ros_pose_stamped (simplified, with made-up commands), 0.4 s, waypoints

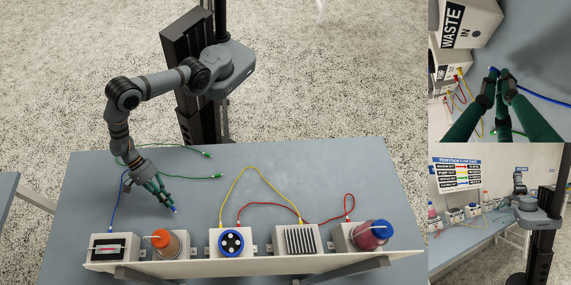R 266 -530 53, 75 -6 -65, -47 -74 -48, 10. Base. Camera 668 -635 1122, -37 35 -86, 74 67 -5
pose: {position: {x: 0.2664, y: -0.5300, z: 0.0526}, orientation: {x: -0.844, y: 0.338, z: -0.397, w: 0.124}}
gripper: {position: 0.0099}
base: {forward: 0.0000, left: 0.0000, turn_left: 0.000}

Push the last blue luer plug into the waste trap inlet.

pose: {position: {x: 0.2992, y: -0.5440, z: 0.0633}, orientation: {x: -0.730, y: 0.553, z: -0.394, w: 0.081}}
gripper: {position: 0.0000}
